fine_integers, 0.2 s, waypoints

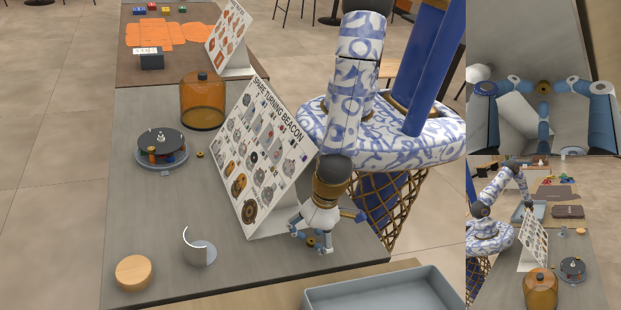R 281 326 17, -1 -6 -100, 82 57 -4, 37, tips 0 -26 132, 23 13 133, -23 14 133. Base. Camera 635 848 722, -20 -77 -60, -97 23 4
28087,32614,1685,14495,27657,-903,3663,0,-2638,13206,2275,1315,13276,-2253,1354,13257,0,0,0

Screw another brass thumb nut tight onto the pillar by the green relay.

28091,32630,1058,14494,27659,-891,3683,0,-2579,13206,2299,1322,13288,-2189,1409,13251,-1,7,-1
